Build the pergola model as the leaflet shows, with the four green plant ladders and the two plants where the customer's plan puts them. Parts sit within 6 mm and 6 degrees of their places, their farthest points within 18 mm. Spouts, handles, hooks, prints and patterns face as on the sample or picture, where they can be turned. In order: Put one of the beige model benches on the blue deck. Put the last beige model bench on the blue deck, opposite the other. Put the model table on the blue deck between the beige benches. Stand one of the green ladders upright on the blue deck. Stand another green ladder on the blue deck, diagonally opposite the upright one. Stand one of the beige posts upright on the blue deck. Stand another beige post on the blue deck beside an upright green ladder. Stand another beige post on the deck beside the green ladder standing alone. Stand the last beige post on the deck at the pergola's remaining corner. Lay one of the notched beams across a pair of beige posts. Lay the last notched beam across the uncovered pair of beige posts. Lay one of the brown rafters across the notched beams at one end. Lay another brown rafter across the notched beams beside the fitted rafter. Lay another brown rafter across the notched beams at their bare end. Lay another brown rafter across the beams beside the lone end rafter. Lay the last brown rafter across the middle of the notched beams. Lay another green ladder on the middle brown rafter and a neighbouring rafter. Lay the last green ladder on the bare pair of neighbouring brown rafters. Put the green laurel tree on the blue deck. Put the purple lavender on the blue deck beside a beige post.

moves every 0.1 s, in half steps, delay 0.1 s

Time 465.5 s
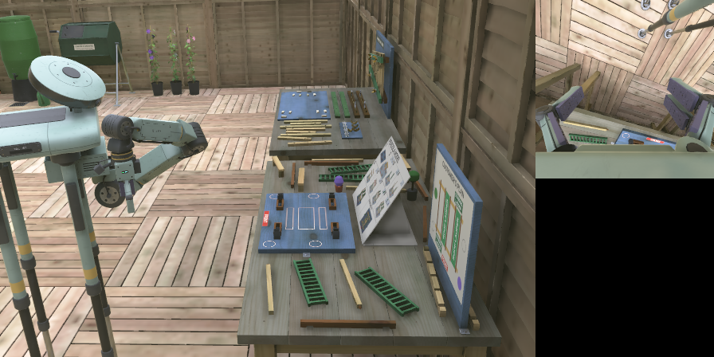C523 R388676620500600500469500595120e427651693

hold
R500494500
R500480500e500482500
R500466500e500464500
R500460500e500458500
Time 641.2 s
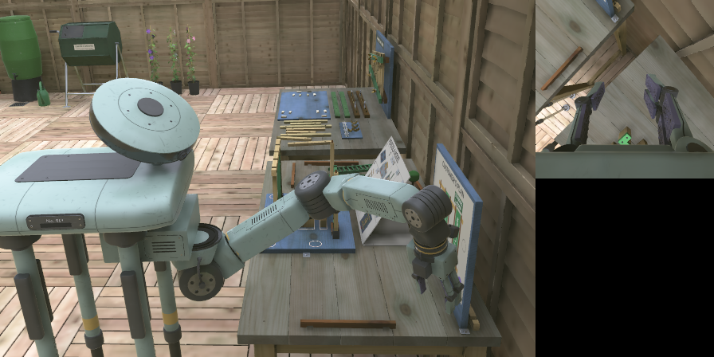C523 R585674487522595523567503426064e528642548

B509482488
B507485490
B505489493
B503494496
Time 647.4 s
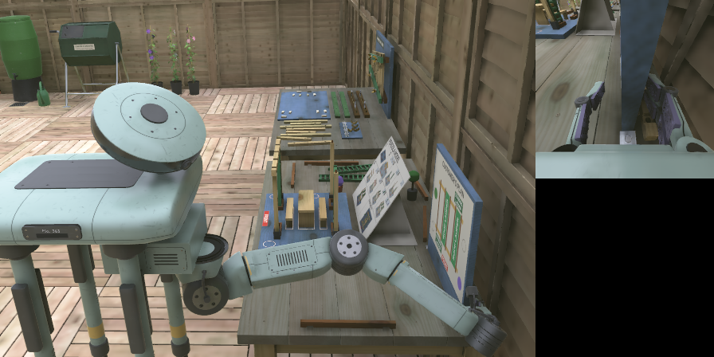C523 R622730552509537592600499491065e544676538

R499506462465502505500
R498508455465500505500
R497508452465500505500
R498504455469500505500
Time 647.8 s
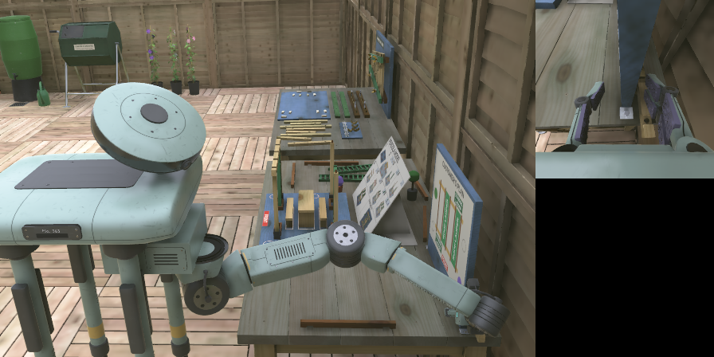C523 R622729544508560580600499491065e543672542

R499500462476502505500
R499490478486502504500
R500482493
R500484500
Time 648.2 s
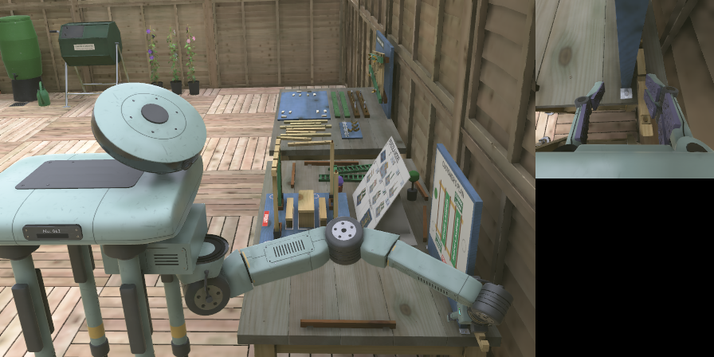C523 R621728538507571570600500491064e542670543

R500492500
hold
hold
hold
R500494493498500499500
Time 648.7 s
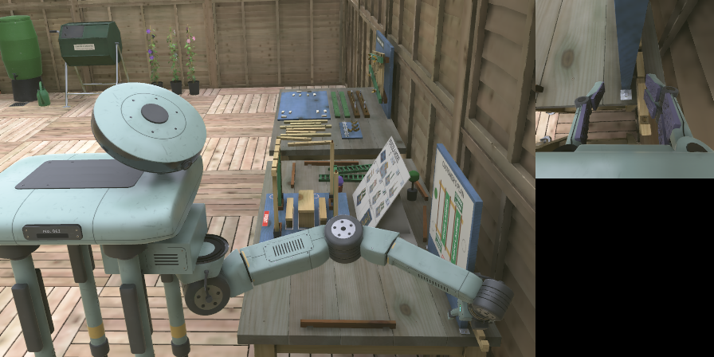C523 R621726538507571570600500491064e542669543

R502488485496500500500
R501482478488498500500
R503480474481498501462
R511478476477498503500
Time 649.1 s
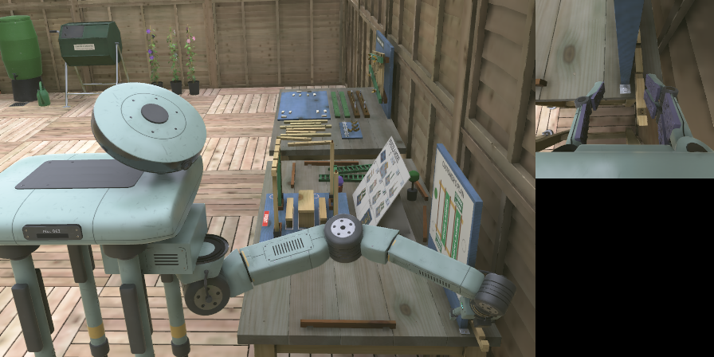C523 R622723534506575565600500491064e542668542

R521482484476498502500
R528494495477498500500
R530504508478498501500
R525506512486498501500
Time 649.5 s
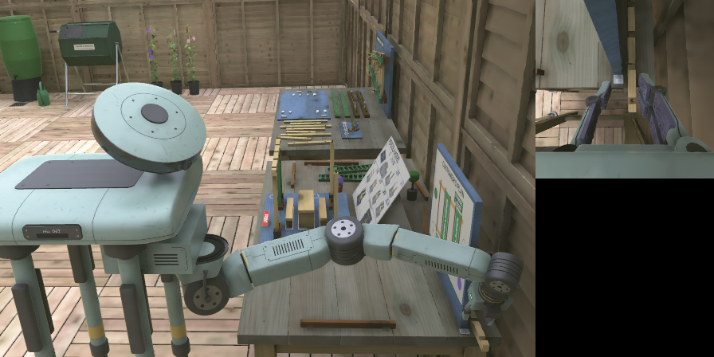C523 R626721532504586551600500493039e542668539

R517504510
R509502505498500499500
R505502503
hold
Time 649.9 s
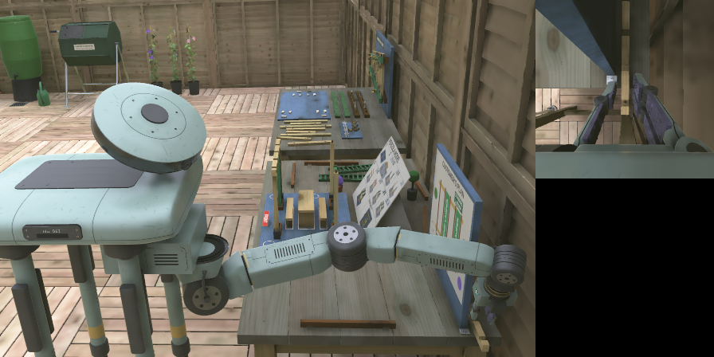C523 R630722534503588547600500494026e543671536

hold
hold
R500512500
R500528500
R500546500
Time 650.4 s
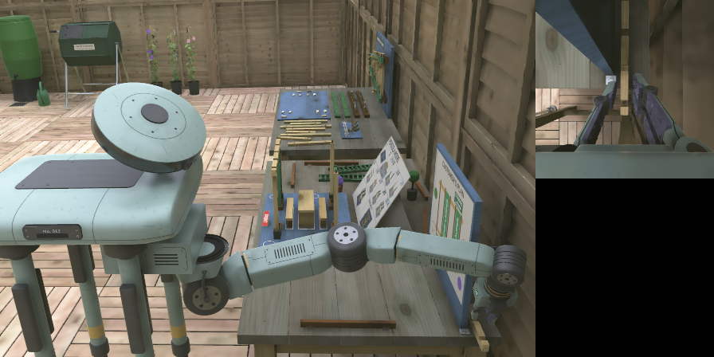C523 R630723534503588547600500494026e543671536

R500552500
R499540502
R500528500
R500514500
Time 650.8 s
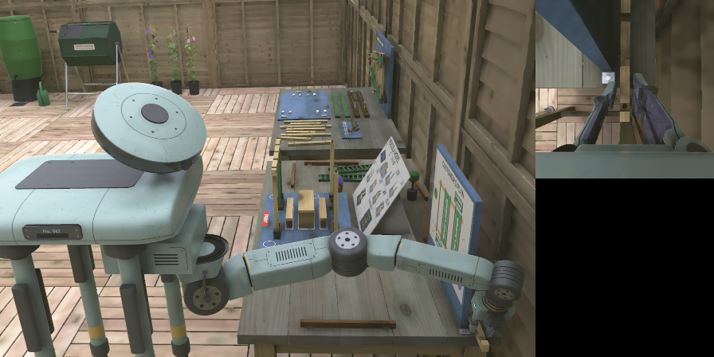C523 R630733534503588547600500494026e544676538

hold
R500502500
hold
R500500500500500500474
hold
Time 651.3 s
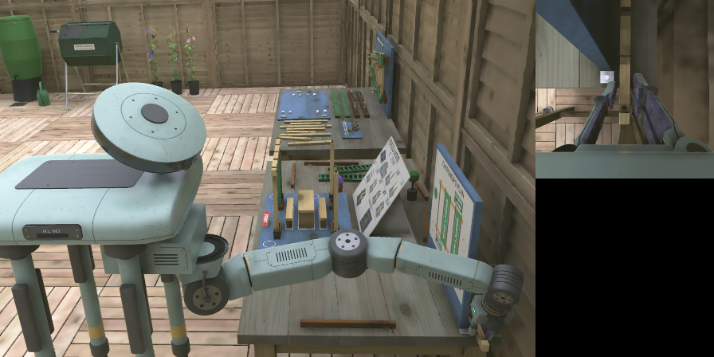C523 R630735534503588547600500494026e544677538

hold
hold
hold
hold
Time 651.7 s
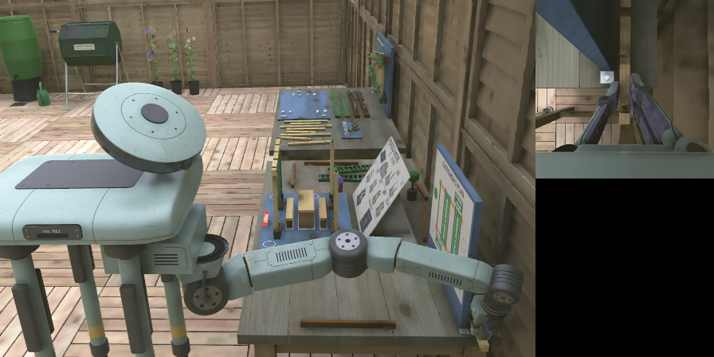C523 R630734534503588547600500494016e544676538

hold
hold
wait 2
R504488498
R506476494
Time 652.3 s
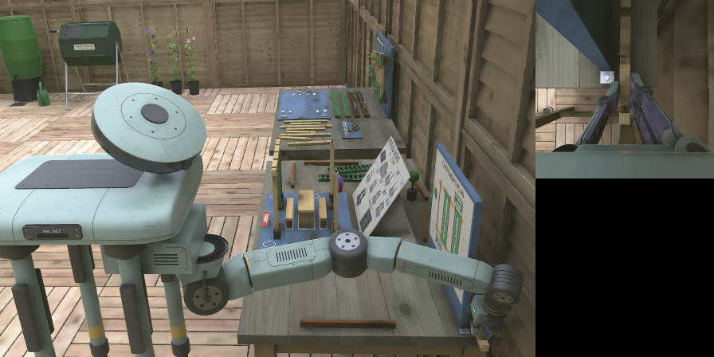C523 R630734534503588547600500494016e544676538

R511466481
R515464465
R507476447503506499500
R496492438503510499500
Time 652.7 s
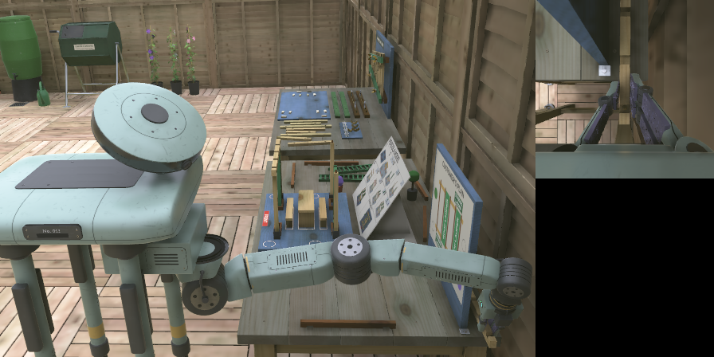C523 R632727528503589546600500494016e545676529

R486498439500516500500
R477500439500520500500
R470500439500522500500
R468500443500520500500
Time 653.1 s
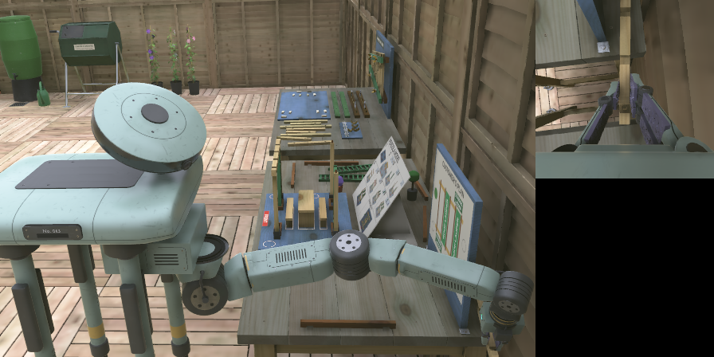C523 R628727514510588546598499480016e544673530

R467500444499520502500
R464500447499522502500
R458498448500522500500
R453498457500520500500
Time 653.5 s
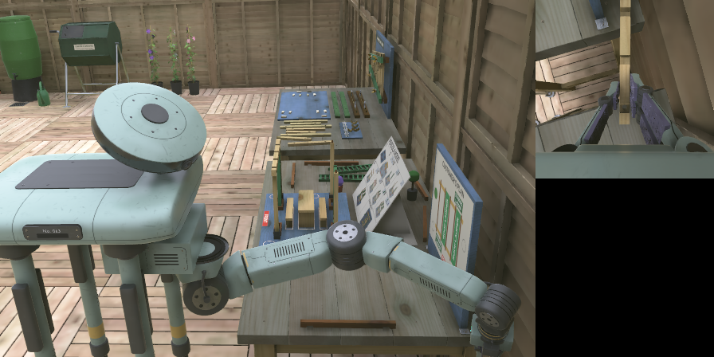C523 R621727502518588544593499464016e543669535

R447502460499520502500
R445500464501520503500
R443498467502522501500
R440500475500522500500
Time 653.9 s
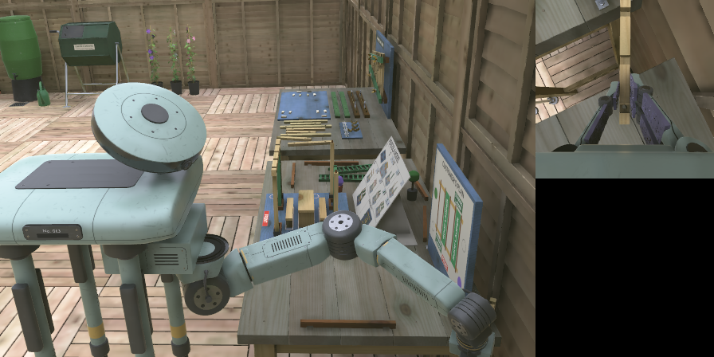C523 R609727493524588541586500449016e541665540

R436502484499526502500
R437500494501530503500
R443500499502534501500
R452498500500534500500e481494549
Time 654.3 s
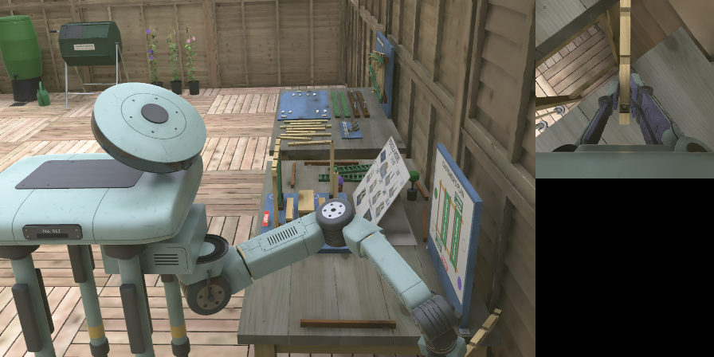C523 R595727490533588534573500432016e538661549

R460498502499532502500e482496543
R459496504501526503500e483492538
R442482508502514501500e479482532
R423470514e474472533
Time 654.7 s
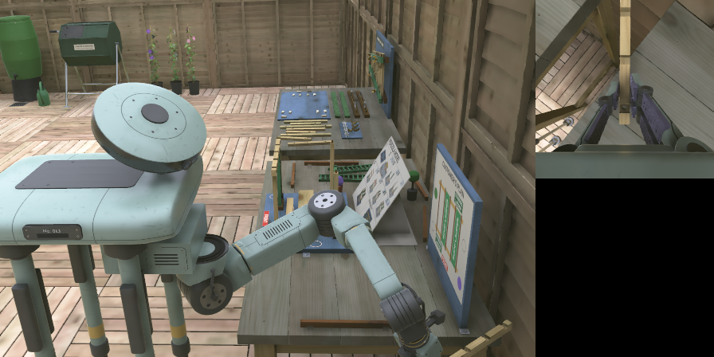C523 R585726491539588526556500417016e534659559

R409464517e476488537
R404462519e483506538
R406464520
R407462518
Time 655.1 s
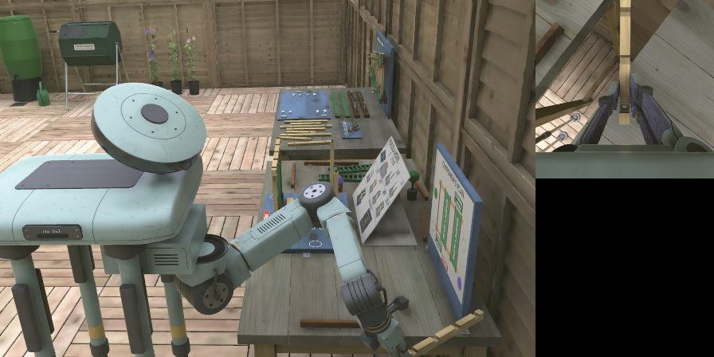C523 R565718495540588526555499417016e529657567

R404460519
R404462519
R404462519
R409462517501496503500
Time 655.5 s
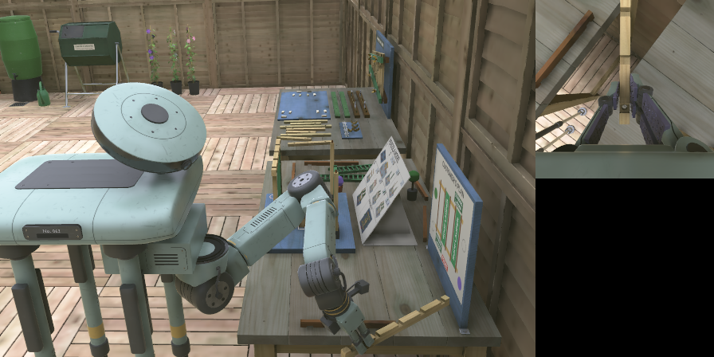C523 R544710499540588526555499417016e523651573

R422462515501490503500
R446464510502484501500
R490470506502480501500e497482489
R534478497500476500500
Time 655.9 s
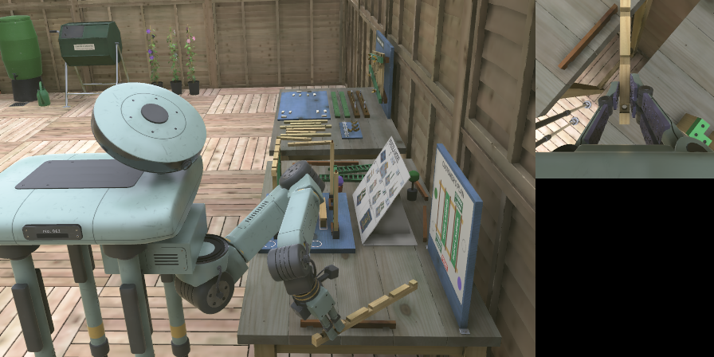C523 R529702502537588529562500421016e518644574

R570488490500470500500
R590494484500468500500
R597498484499466497500e526500459
R603500485499464497500
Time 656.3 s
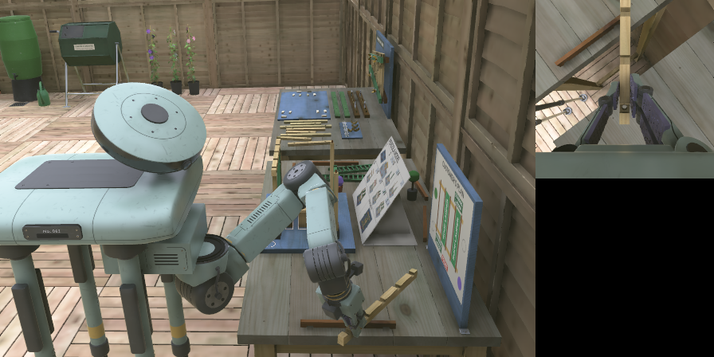C523 R545699500528589537578501438016e520642568

R601500484499464497500
R601498484500464496500
R601500489502464497500
R599506499501464498500
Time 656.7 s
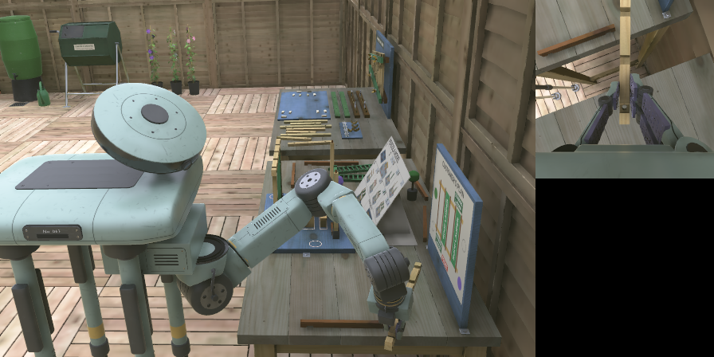C523 R567700496517588544593501462016e527643557

R593516523499464497500
R577524551499466497500
R551530575499474497500
R531536591501482498500e493524552
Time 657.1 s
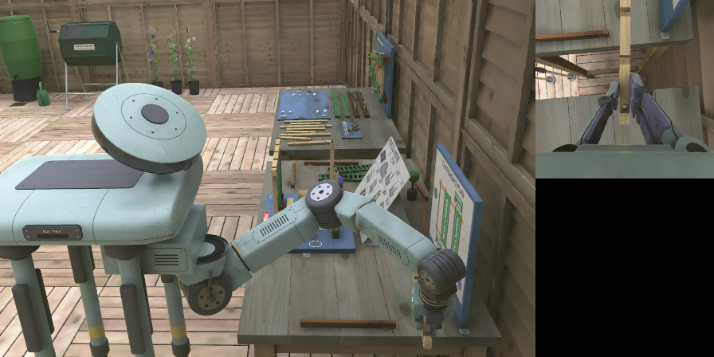C523 R586704503505589546599501488016e532648550

R514538596501490498500
R509538597
R505536595
R503538599
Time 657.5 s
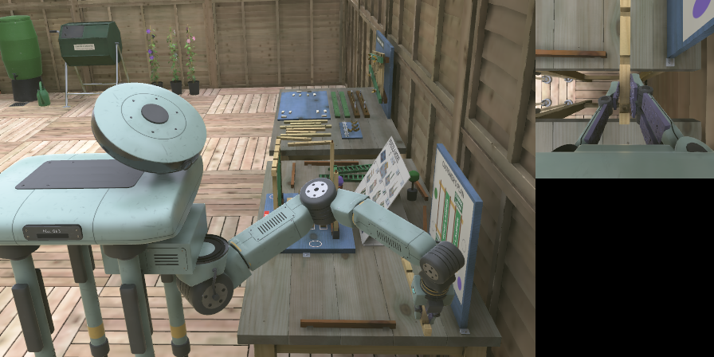C523 R589712524503589546600499494016e529652563

R505538600
R505538600
R504538597
R504538594
